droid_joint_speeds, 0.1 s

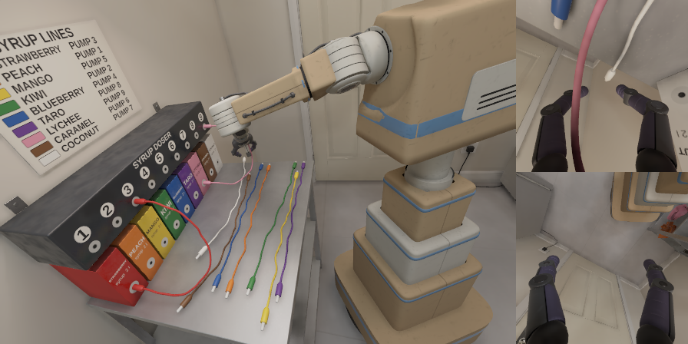R joints -15 138 25 136 -55 31 73, 272 -345 285, 0 0 -100, 0 100 0, 126, tips 0 -74 146, 0 74 147. L joints 54 68 -73 81 -35 -12 8, 498 504 59, 57 -3 -82, -7 99 -9, 42, tips 0 30 146, 0 -29 147. Torso joints 541. Base. Camera -477 569 609, 82 -8 -57, -25 -94 -22

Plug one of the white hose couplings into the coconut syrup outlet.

[0.00, 0.00, 0.00, 0.00, 0.00, 0.00, 0.00, 0.00, 0.000, 0.000, 0.000, 0.000, 0.000, 0.000, 0.13, -0.21, -0.12, -0.53, 0.01, 0.38, -0.75, 0.67, 0.000, 0.000, 0.000, 0.000, 0.000, 0.000, 0.000, 0.000, 0.000, 0.00]
